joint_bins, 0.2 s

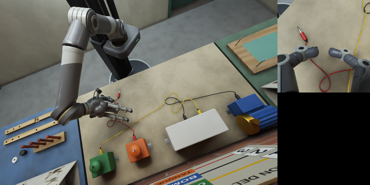R joints 62 40 -12 75 -12 122 -112, 352 -445 95, 21 58 -78, 98 -17 14, 21, tips 0 -23 158, 30 125 157, 0 21 160, -30 124 157. Torso joints 613. Base. Camera 686 -518 761, -33 26 -91, 85 50 -16

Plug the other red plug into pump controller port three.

130 135 136 122 105 140 100 35 128 128 128 128 128 128 128 128 128 128 128 128 129 128 128 128
